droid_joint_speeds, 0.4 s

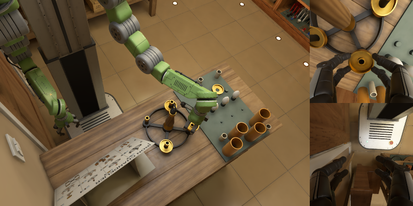R joints -9 -32 -7 104 158 76 73, 172 -185 702, 0 0 -100, -8 100 0, 70, tips 18 -43 147, 18 43 147, -18 43 147, -18 -43 147. L joints 16 20 30 52 134 128 53, 578 340 954, 0 0 -100, -43 90 0, 49, tips 19 32 146, 18 -33 146, -18 -34 146, -18 33 146. Torso joints 827. Base. Camera 834 -142 2029, -37 31 -88, 53 85 8

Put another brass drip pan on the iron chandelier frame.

[0.00, 0.00, 0.00, 0.00, 0.00, 0.00, 0.00, 0.44, 0.000, 0.000, 0.000, 0.000, 0.000, 0.000, 0.000, 0.000, 0.000, 0.000, 0.000, 0.000, 0.00, 0.05, -0.18, -0.02, 0.15, -0.24, 0.15, 0.73, -0.001, -0.039, -0.018, 0.003, 0.053, -0.030, 0.003, 0.054, -0.031, 0.003, -0.053, -0.031, 0.000, 0.000, 0.000, 0.000]
